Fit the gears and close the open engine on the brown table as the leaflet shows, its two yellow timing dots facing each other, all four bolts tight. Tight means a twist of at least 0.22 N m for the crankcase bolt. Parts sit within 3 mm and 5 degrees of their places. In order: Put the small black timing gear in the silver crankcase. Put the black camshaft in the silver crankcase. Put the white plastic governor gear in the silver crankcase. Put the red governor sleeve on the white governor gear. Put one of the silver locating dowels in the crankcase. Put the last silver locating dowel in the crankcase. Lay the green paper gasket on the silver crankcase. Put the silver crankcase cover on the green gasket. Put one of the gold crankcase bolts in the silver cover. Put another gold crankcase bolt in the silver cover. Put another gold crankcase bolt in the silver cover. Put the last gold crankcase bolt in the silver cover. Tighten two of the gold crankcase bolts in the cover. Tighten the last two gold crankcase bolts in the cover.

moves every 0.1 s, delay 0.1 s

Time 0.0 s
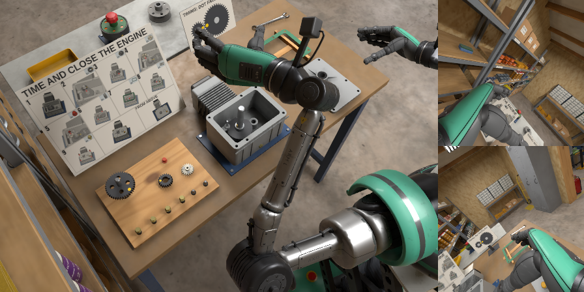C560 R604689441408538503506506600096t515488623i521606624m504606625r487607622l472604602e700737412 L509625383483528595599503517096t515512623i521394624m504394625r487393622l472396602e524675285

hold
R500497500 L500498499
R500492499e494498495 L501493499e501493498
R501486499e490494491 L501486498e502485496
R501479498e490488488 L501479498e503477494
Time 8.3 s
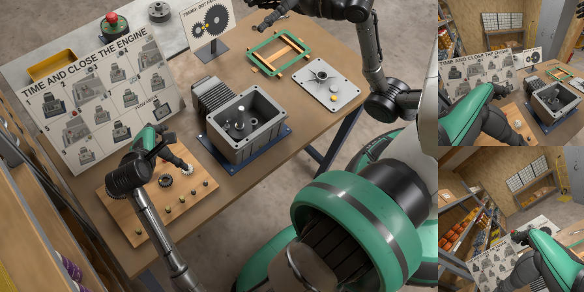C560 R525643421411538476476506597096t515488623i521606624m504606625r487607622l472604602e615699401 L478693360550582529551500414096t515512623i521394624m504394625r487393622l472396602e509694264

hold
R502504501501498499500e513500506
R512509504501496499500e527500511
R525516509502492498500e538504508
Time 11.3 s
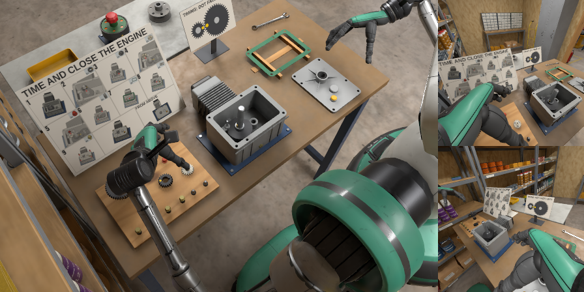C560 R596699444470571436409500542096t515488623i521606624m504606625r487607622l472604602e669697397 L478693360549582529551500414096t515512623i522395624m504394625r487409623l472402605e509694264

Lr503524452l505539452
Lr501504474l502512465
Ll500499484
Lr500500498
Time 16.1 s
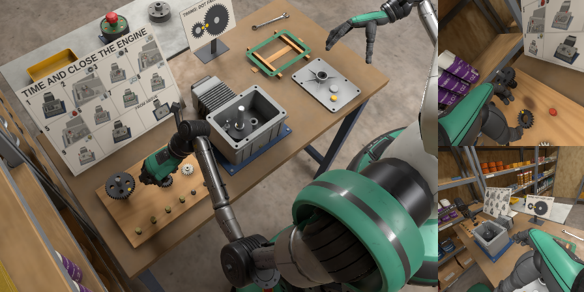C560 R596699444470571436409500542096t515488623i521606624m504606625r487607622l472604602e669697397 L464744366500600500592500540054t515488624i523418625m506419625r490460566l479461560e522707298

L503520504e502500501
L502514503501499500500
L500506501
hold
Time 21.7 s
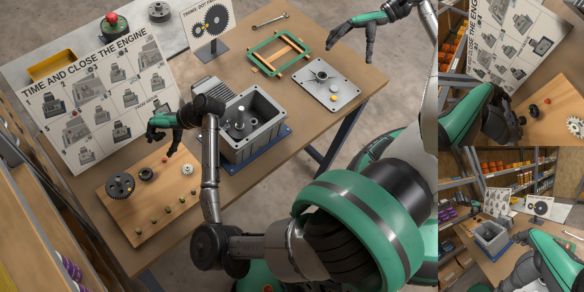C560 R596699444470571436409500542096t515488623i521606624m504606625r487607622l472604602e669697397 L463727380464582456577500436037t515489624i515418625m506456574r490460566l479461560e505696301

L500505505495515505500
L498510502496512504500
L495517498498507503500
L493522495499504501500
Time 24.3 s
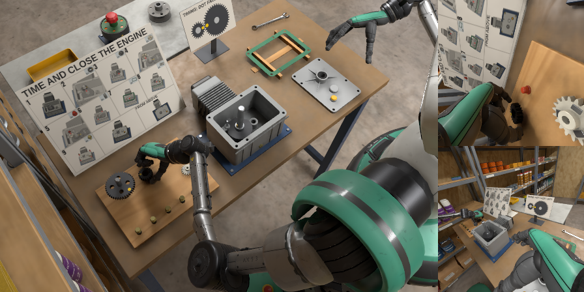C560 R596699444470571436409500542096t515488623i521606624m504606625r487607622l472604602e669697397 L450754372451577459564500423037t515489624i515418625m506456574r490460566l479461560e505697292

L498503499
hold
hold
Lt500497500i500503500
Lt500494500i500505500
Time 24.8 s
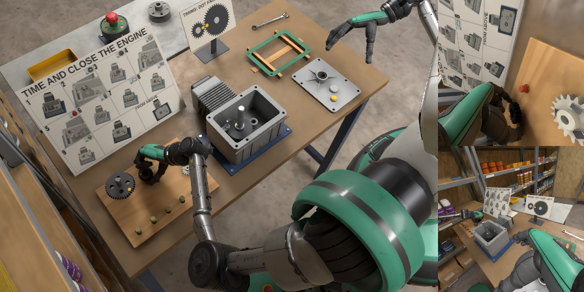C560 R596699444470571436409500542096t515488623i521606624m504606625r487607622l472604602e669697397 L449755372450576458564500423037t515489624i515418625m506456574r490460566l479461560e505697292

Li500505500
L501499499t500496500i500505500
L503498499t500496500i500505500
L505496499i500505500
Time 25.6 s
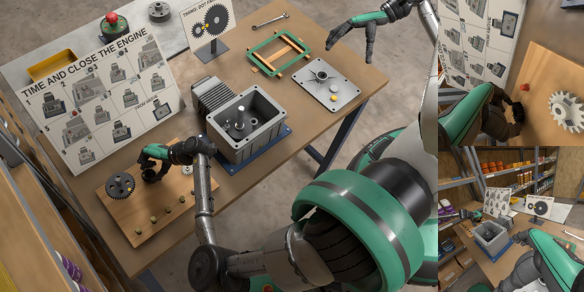C560 R596699444470571436409500542096t515488623i521606624m504606625r487607622l472604602e669697397 L454752371450576459564500423023t515480624i515428625m506456573r490460566l479461560e505697289

L518494496t501486498i502515497m500500497l501500497e500500494
L499500500500500500500t501489498i501511498m500500497r500500497l501500497
Lt500492499i500507499m500500497r500500497l501500497
Lt500494499i500505499m500500497r500500497
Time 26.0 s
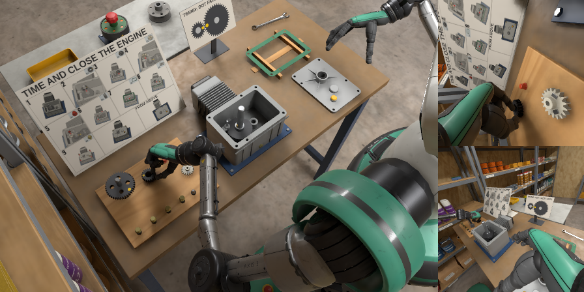C560 R596699444470571436409499542096t515488623i521606624m504606625r487607622l472604602e669697397 L455751370450576459564500423001t516466622i517443622m506456569r490460562l479461556e505697288

Lt500495499i500505499m500500497r500500497l500500498
Lt500495499i500505499m500500497r500500497l500500498
Lt499508503i498490503m500500503r500500502l500500502
Lt499504503i499494504m500500508r500500507l500500506
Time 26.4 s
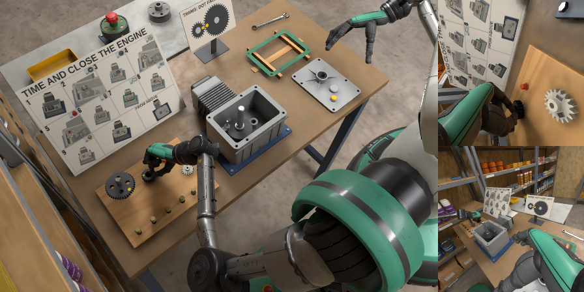C560 R596699444470571436409500542096t515488623i521606624m504606625r487607622l472604602e669697397 L455751371450576459564500423000t516461621i517447622m507456566r490460559l479461553e505697288

Lt499502503
Lt499497501i500502501
Lt500495500i501505500
Lt500494500i501506500
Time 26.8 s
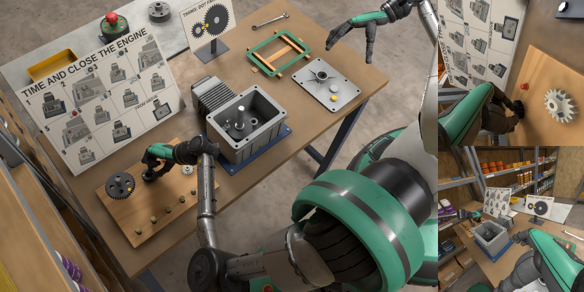C560 R596699444470571436409500542096t515488623i521606624m504606625r487607622l472604602e669697397 L455751371450576459564500423000t515464625i516442626m507456574r490460566l479461560e505697288

Lt500495500i500506500
Lt500500501i500499501m500500502
Lt499514503i500488503m499499515
Lt500532503i503465502m498482538
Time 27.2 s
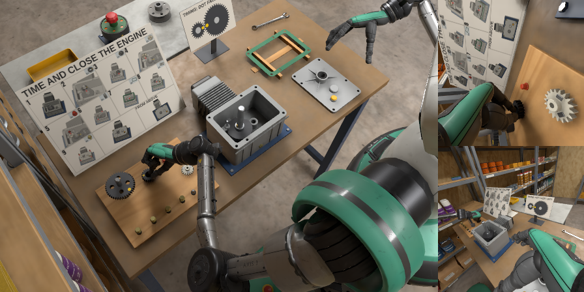C560 R596699444470571436409500542096t515488623i521606624m504606625r487607622l472604602e669697397 L455751371450576459564500423000t515464626i516442627m506457579r490460566l479461560e505697288

Lt501541499i505457499m499451546
Lt501534496i505464496m501443531
Lt500522495i505481496m502457510
Li503491497m501483500
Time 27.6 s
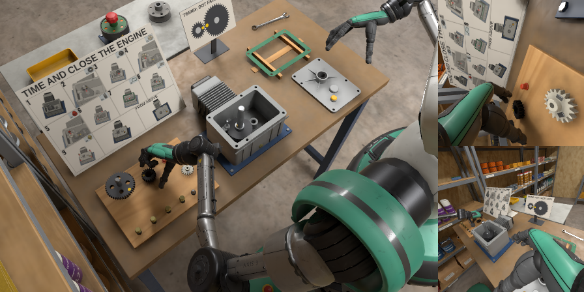C560 R596699444470571436409500542096t515488623i521606624m504606625r487607622l472604602e669697397 L455751371450576459564500423087t515504625i521400626m506405626r490460566l479461560e505697288

Lm500493500
hold
Lt500501500
Lt500495502i500499500m500502500
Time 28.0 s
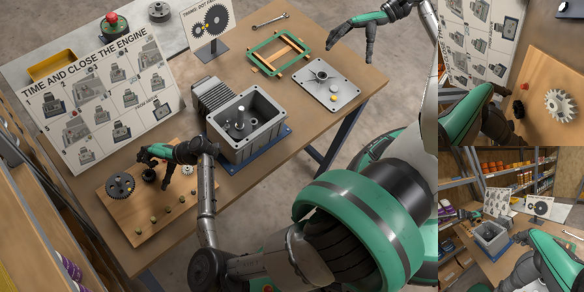C560 R596699444470571436409500542096t515488623i521606624m504606625r487607622l472604602e669697397 L455751371450576459564500423096t515512623i523399626m506393625r490460566l479461560e505697288

L501499500501500499500t500487502i500504500m500508500
L501497499502500497500t500485501i501509500m500512500
L502495498504500494500t500489500i501510500m500512500
L503494497506501492500t500492499i500509499m500512500
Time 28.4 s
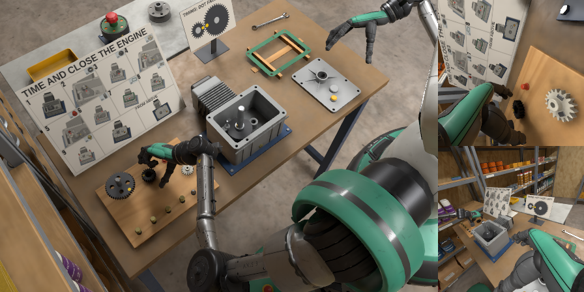C560 R596699444470571436409500542096t515488623i521606624m504606625r487607622l472604602e669697397 L456750370453579461564500423075t515497625i524408626m506405625r490460566l479461560e504696287

L504494497508501489500t500496500i500509500m500512500
L504493496510501488500t500494500i500503500m500505500
L504491496510500487500t500495500i500504500m500505500
L504492496509501487500t500498500i500500499m500501500
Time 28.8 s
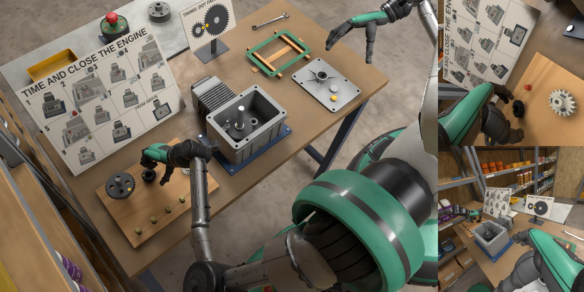C560 R596699444470571436409500542096t515488623i521606624m504606625r487607622l472604602e669697397 L458748369466590473563500422060t515490625i524415626m506415625r490460566l479461560e503694280

L503491497509501487500
L504492496510501487500t500500499i500501500m500501500
L504492496510500487500t500494499i500504500m500504499r500499499l500500499
L504492496510501487500t500499500i500501501m500501500l501500500
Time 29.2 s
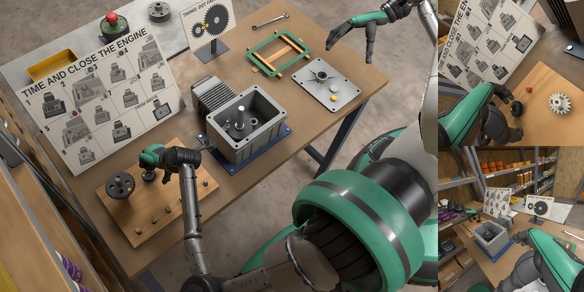C560 R596699444470571436409500542096t515488623i521606624m504606625r487607622l472604602e669697397 L460745369480597484562500422057t515489624i524416625m506417625r490460566l479461560e502692274

L503492496509501487500i500501500l500500501
L503493497508501489500m500499500r500500501l500500501
L503495498506500491500
L502497498504500494500
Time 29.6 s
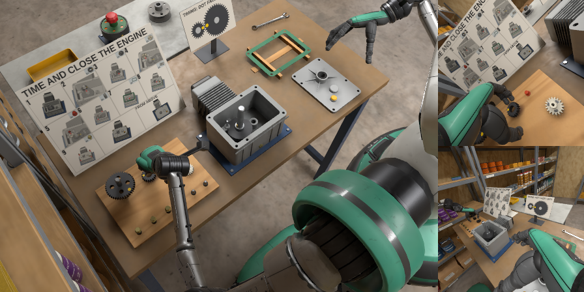C560 R596699444470571436409500542096t515488623i521606624m504606625r487607622l472604602e669697397 L462742368496600497561500421055t515488624i524418625m506418625r490460566l479461560e501689268

hold
L500499499501500499500
L500499500
hold
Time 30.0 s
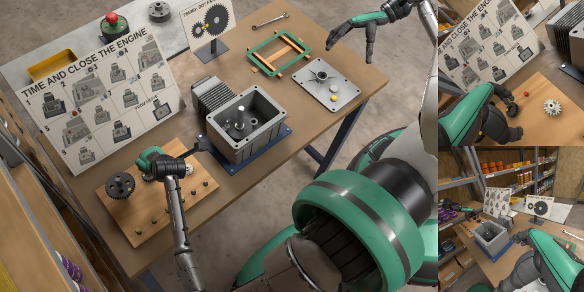C560 R596699444470571436409500542096t515488623i521606624m504606625r487607622l472604602e669697397 L463741368500600500561500421055t515488624i524418625m506418625r490460566l479461560e501687266

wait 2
L500500500t500504501i499494501m500509497
Lt500512501i496488501m499523485
Lt500518500i493481499m500536463
Li494483498m500526458
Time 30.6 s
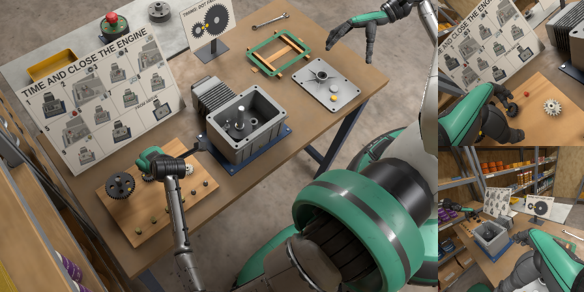C560 R596699444470571436409500542096t515488623i521606624m504606625r487607622l472604602e669697397 L463742368500600500561500421061t515500625i520405626m505445606r490460566l479461560e501687267

Lt500512498i495490498m501512472
Li498496499
Lm501501494
hold
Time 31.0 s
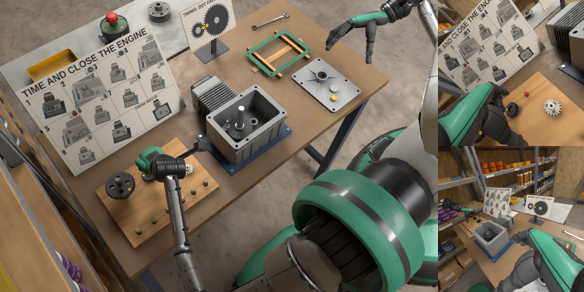C560 R596699444470571436409500542096t515488623i521606624m504606625r487607622l472604602e669697397 L463742368500600500561500421071t515511623i515395624m506457578r490460566l479461560e501687267

L500499500m500500497
L500495500
L500489500
L500481500
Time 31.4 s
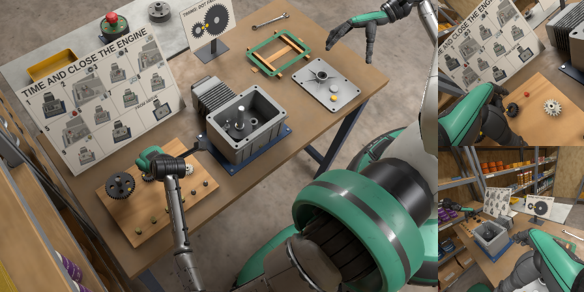C560 R596699444470571436409500542096t515488623i521606624m504606625r487607622l472604602e669697397 L463740368500600500561500421072t515512623i515394624m506457574r490460566l479461560e501687266

L500475500
L500472501499500501500
L500475503498500502500t500490501i500504501
L499481506496499505500t500485502i500509502
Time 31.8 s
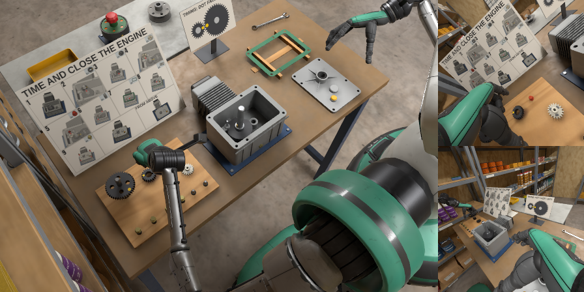C560 R596699444470571436409500542096t515488623i521606624m504606625r487607622l472604602e669697397 L463730368498600499561500421068t515510623i515396624m506457574r490460566l479461560e498684266

L499488510494499508500t500484501i500512501
L499495513491499511500t500487500i500514500
L499499515490499512500t500490500i500511500
L499500515490498513500i500505500
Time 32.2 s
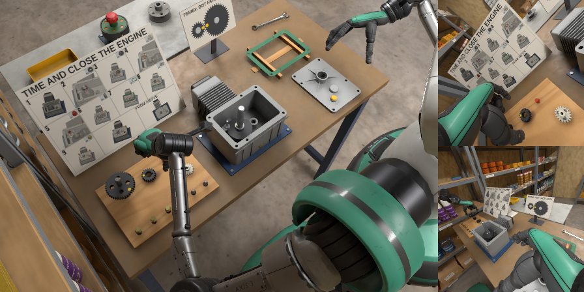C560 R596699444470571436409500542096t515488623i521606624m504606625r487607622l472604602e669697397 L462727372487599489562500422044t515493624i515411625m506457574r490460566l479461560e497686272

L498501514491499513500t500499500
L498504512491499512500t500496500i500505500m500500499r500500499l500500499
L497508509492499510500t500501500i500501500m500499500
L496514505495499506500t500499500i500502500m500499500
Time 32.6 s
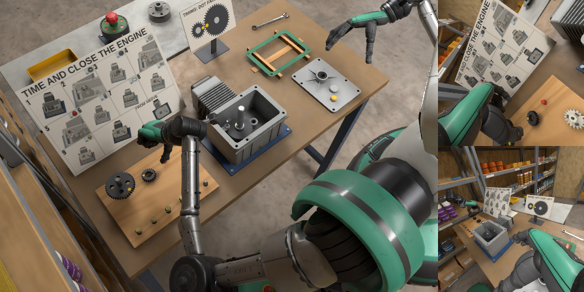C560 R596699444470571436409500542096t515488623i521606624m504606625r487607622l472604602e669697397 L460728377471592475564500423036t515488624i515417625m506456574r490460566l479461559e498689285

L495519500497500504500t500501500i500501500m500500501
L495522496r500500501
L494524495
L494524495
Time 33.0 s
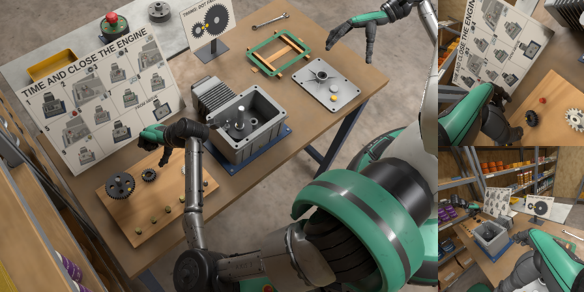C560 R596699444470571436409500542096t515488623i521606624m504606625r487607622l472604602e669697397 L458735376467590472564499423037t515488624i515417625m506456575r490460566l479461559e499691286

L495520496
L497514497
L498508498
L499503499
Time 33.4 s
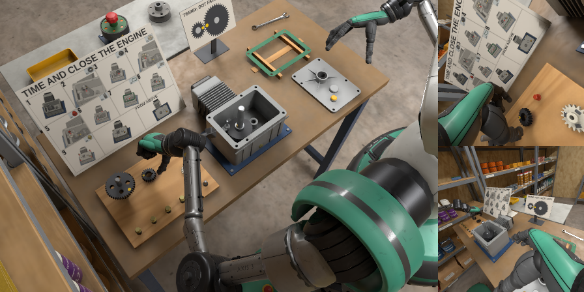C560 R596699444470571436409500542096t515488623i521606624m504606625r487607622l472604602e669697397 L456743375467590472564500423037t515489624i515417625m506456575r490460566l479461559e500692285

hold
hold
hold
L500502500
L499505499
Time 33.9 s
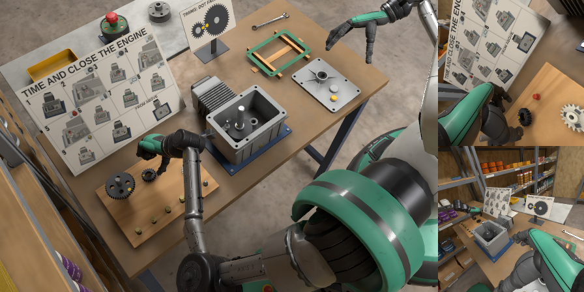C560 R596699444470571436409500542096t515488623i521606624m504606625r487607622l472604602e669697397 L456743375467590472564500423037t515489624i515417625m506456575r490460566l479461559e500692285

L497510497
L495513495
L495515495
L495515495
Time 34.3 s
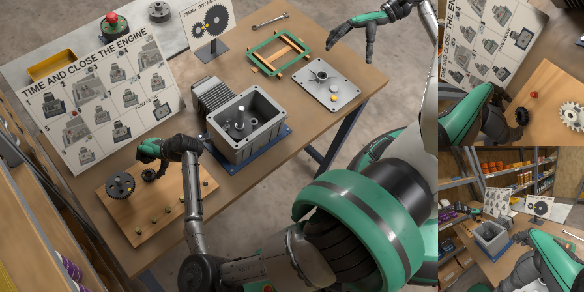C560 R596699444470571436409500542096t515488623i521606624m504606625r487607622l472604602e669697397 L454748373468590472564500423037t515489624i515417625m506456575r490460566l479461559e501693284

L495515495501500500500
L496513496
L496509497
L498506498
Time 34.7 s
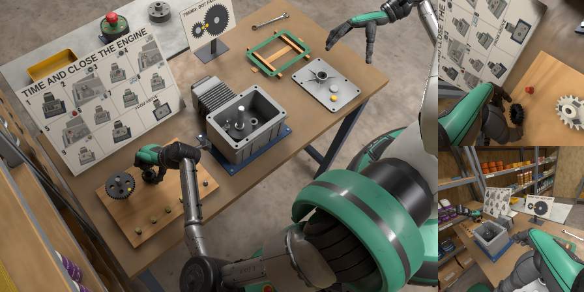C560 R596699444470571436409500542096t515488623i521606624m504606625r487607622l472604602e669697397 L453753372468591473564500423037t515489624i515417625m506456575r490460566l479461559e502694284

L498505498
L499503499
hold
Lt500498500i500503500
Lt500496500i500505500
hold
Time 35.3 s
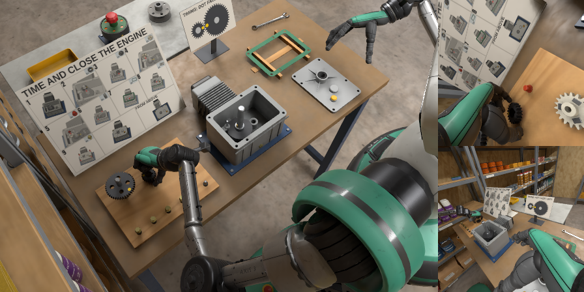C560 R596699444470571436409500542096t515488623i521606624m504606625r487607622l472604602e669697397 L452755371467591473564500423036t515489624i515418625m506456575r490460566l479461559e502694284

L501500500t500496500i500505500
L502498500t501496500i500505500
L505495500t501496500i500505500
L508492500t500496500i500505500
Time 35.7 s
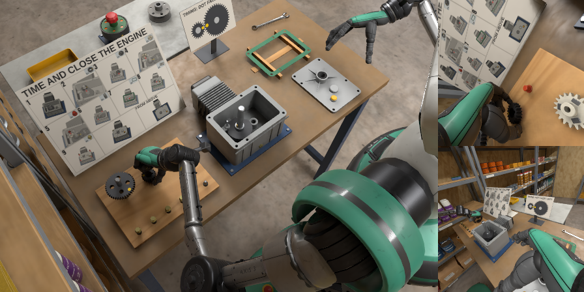C560 R596699444470571436409500542096t515488623i521606624m504606625r487607622l472604602e669697397 L452754371467591473564500423029t515484624i515424625m506456575r490460566l479461559e502694283

L512490500t500496500i500505500
L515490501t500496500i500500499
L518492501t500496500i500498500
L518496501t500496500e501500499
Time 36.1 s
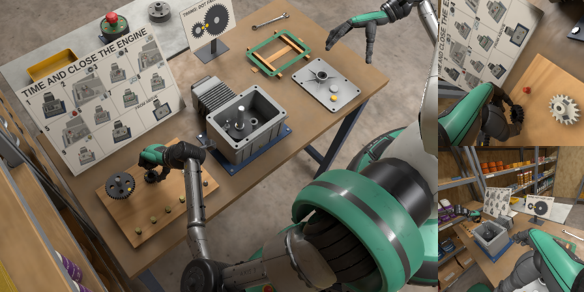C560 R596699444470571436409500542096t515488623i521606624m504606625r487607622l472604602e669697397 L457751371467591473564500423022t515479624i515428625m506456575r490460566l479461559e502694282

L516501501t500495500e501501500
L511504500t500495500
L506507500t500495500
L502507500t500496500
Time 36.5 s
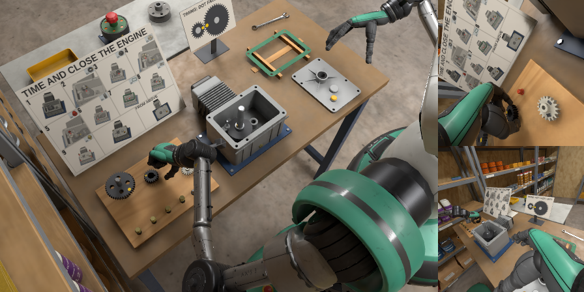C560 R596699444470571436409500542096t515488623i521606624m504606625r487607622l472604602e669697397 L463751372467591473564500423017t515473624i515425626m506456575r490460566l479461559e503695282

L500508500t500496500
L500507500t500496500
L500505500t500496500
L500503500t500510500i500503500
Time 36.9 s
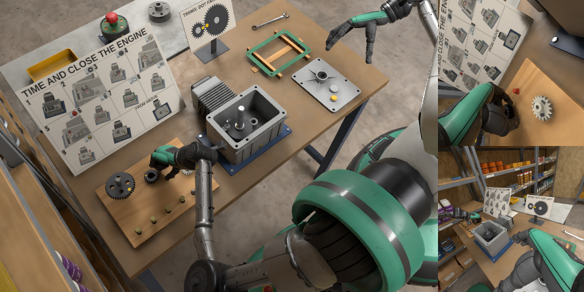C560 R596699444470571436409500542096t515488623i521606624m504606625r487607622l472604602e669697397 L463754372467591473564500423013t516469625i515425626m506456575r490460566l479461559e504695282

Lt500516500i500497500
Lt500523500i500492500
Lt500519499i500491500
Lt500514499i500493500
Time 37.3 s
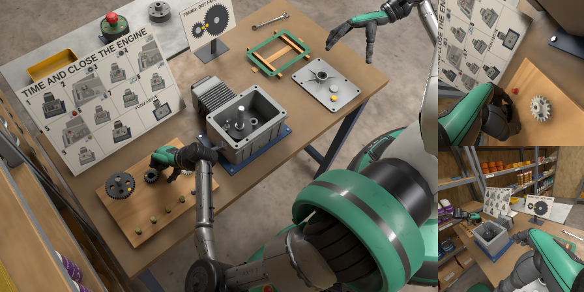C560 R596699444470571436409500542096t515488623i521606624m504606625r487607622l472604602e669697397 L463755372467591473564500423027t515482625i515423626m506456575r490460566l479461559e504696282

Lt500504499i500495499
L500500500t500497500
L501498501t500495501i500499500
L502494502i500502501
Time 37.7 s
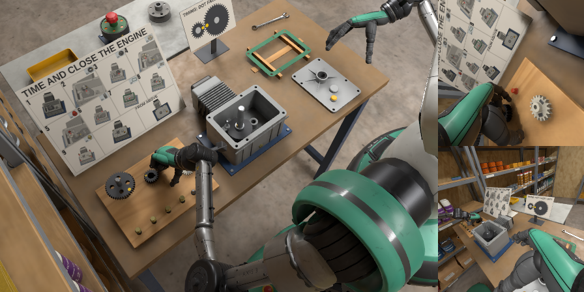C560 R596699444470571436409500542096t515488623i521606624m504606625r487607622l472604602e669697397 L463755372467591473564500423042t515493624i515415625m506456575r490460566l479461559e504696282

L504488503
L506483504t500499500i500502500
L506478505
L506474505
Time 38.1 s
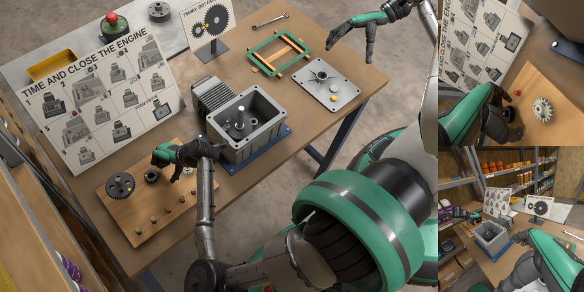C560 R596699444470571436409500542096t515488623i521606624m504606625r487607622l472604602e669697397 L465751373467591473564500423037t515489625i515417626m506456575r490460566l479461559e504695283

L504468503
L502464502
L501463501
L500466500
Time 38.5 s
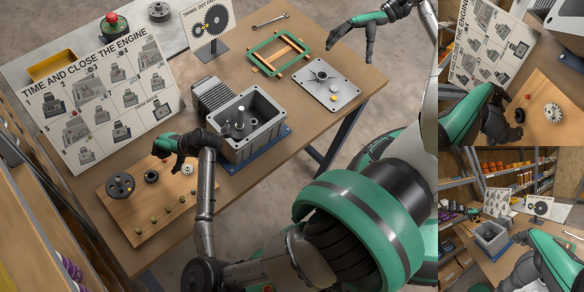C560 R596699444470571436409500542096t515488623i521606624m504606625r487607622l472604602e669697397 L467738375467591473564501423037t515489624i515417625m506456575r490460566l479461559e502694283

L499474500
L500483500
L500492500
hold
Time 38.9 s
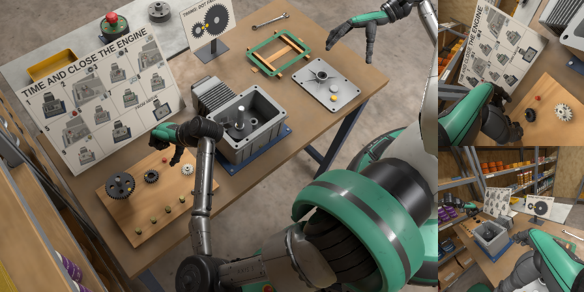C560 R596699444470571436409500542096t515488623i521606624m504606625r487607622l472604602e669697397 L467727375467591473564500423037t515489624i515417625m506456575r490460566l479461559e500691284

hold
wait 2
Lt500503501i501497501m500500504
Lt500510501i503490501m499495522
Lt500517500i505485500m499472543
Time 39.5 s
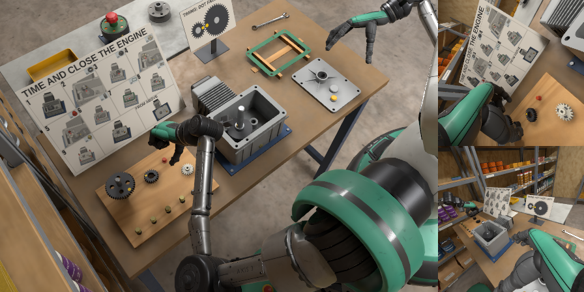C560 R596699444470571436409500542096t515488623i521606624m504606625r487607622l472604602e669697397 L467727375467591473564500423038t515489625i515416626m506457576r490460566l479461559e500691284

Lt500519498i506482498m500449542
Li506487498m501446524
Lm501468506
Lt500502499m501484500
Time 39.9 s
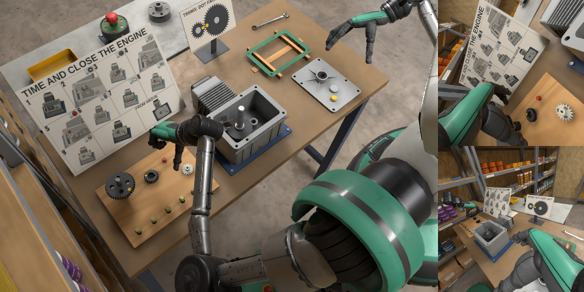C560 R596699444470571436409500542096t515488623i521606624m504606625r487607622l472604602e669697397 L467727375467591473564500423092t515510624i522396625m505409625r490460566l479461559e500691284

hold
hold
hold
L500500500500497499500t500491502i500503501m500504500e498498502
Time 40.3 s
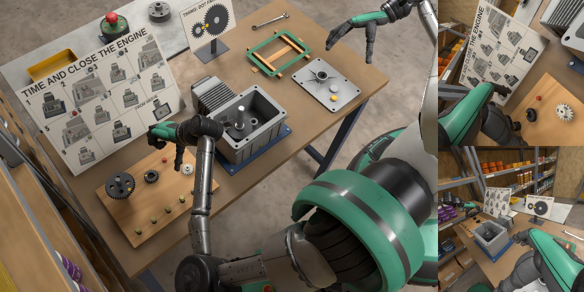C560 R596699444470571436409500542096t515488623i521606624m504606625r487607622l472604602e669697397 L467727375467591473564500423096t515512623i524394624m506394625r490460566l479461559e500691284

L499501499501494499500t500486502i500509501m500509500
L497502499502489498500t500484501i500511501m500512500
L496504499502486498500t500489500i500512500m500512500
L495504499502483498500t500490500i500511500m500512500
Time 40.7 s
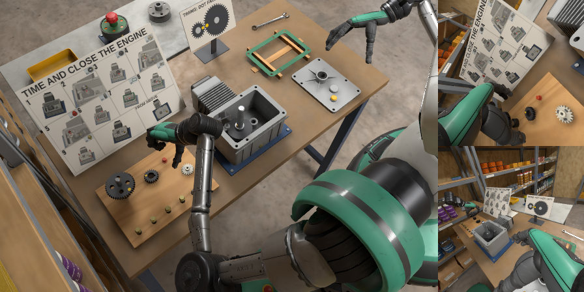C560 R596699444470571436409500542096t515488623i521606624m504606625r487607622l472604602e669697397 L466728374473592471574500433073t515495625i524407626m506406625r490460566l479461559e500692287

L495504499503481498500t500494500i500511500m500512500
L494504499504480498500t500493500i499500500m500501500r500500499
L494504499504480498500t500490499i499501500m500501500r500500498l500500499
L495504498503480498500t500501500r499500500l500500501
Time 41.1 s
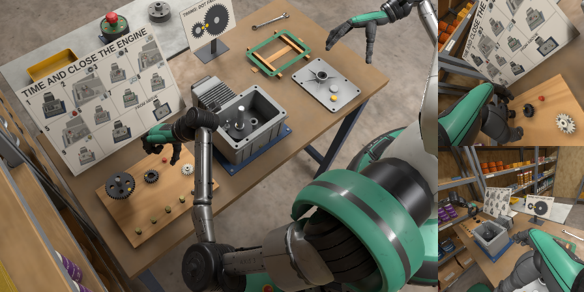C560 R596699444470571436409500542096t515488623i521606624m504606625r487607622l472604602e669697397 L464730374485594470589500455057t515485624i523413626m506414625r490460565l479461559e503695292

L495504498503480498500t500499500i500504500m500505500r499500500l501500500
L495505498504480499500t500504500i501501500m500502500r500500501l500500501
L495505498504480499500t501500500
L495505498504481499500t500502500i500502500m500501500
